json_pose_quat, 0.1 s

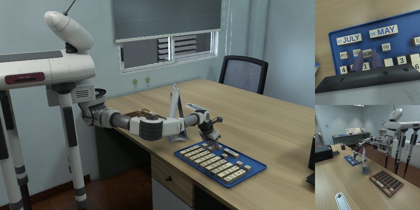R 845 -129 807, 45 12 -88, 26 -96 0, 25. Base. Camera 64 -1351 1558, 33 88 -34, 93 -36 -3
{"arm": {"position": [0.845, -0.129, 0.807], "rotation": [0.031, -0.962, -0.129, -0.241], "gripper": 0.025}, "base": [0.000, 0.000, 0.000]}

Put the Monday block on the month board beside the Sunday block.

{"arm": {"position": [0.802, -0.098, 0.826], "rotation": [0.028, -0.966, -0.129, -0.223], "gripper": 0.019}}
